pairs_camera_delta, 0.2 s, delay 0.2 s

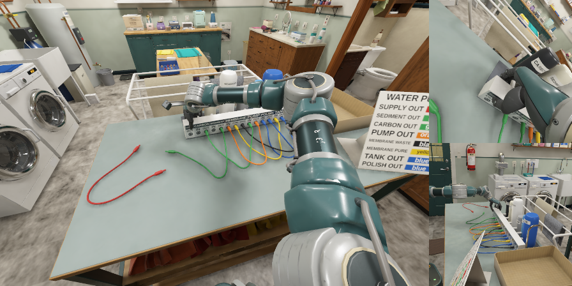R -111 -85 730, -1 71 70, -34 -66 67, 43, tips 18 29 123, 25 88 126, 7 87 127, -10 43 56, -22 42 50. Base. Head -36 43. Camera 1379, 0 -72 -69

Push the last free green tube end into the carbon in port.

position x=+8 y=+13 z=-14 rotation rx=-1.1 ry=-1.1 rz=-1.0 grip=-14 thumb thumb_x=+1 thumb_y=+30 thumb_z=-13 index index_x=-3 index_y=-34 index_z=-6 middle middle_x=-1 middle_y=-34 middle_z=-9 ring ring_x=+0 ring_y=+0 ring_z=+0 little little_x=+0 little_y=+0 little_z=+0 | base forward=+0 left=+0 turn_left=+0.0 | head pan=+0.1 tilt=+0.0
